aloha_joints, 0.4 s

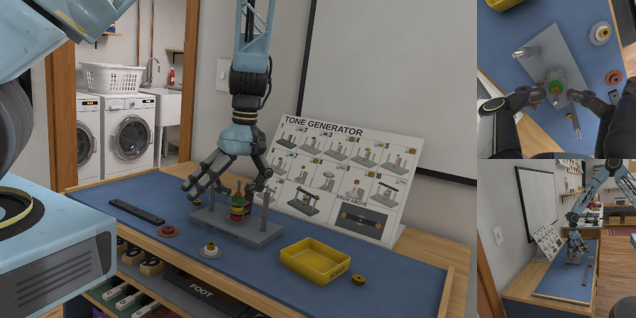R joints 37 35 42 119 -38 40 -113, 619 -31 102, 0 -1 -100, -80 60 -1, 34, tips 0 -30 158, 30 124 157, 0 28 160, -30 124 158. Torso joints 521. Camera -99 -438 411, 84 48 -26, 52 -85 9
[0.648, 0.610, 0.737, 2.081, -0.660, 0.691, -1.970, 0.22, 0.000, -0.030, 0.158, 0.030, 0.124, 0.157, 0.000, 0.028, 0.160, -0.030, 0.124, 0.158, 0.521]

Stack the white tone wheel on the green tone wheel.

[0.730, 0.521, 0.817, 2.103, -0.572, 0.747, -2.042, 0.22, 0.000, -0.029, 0.158, 0.030, 0.126, 0.156, 0.000, 0.028, 0.160, -0.030, 0.124, 0.158, 0.521]
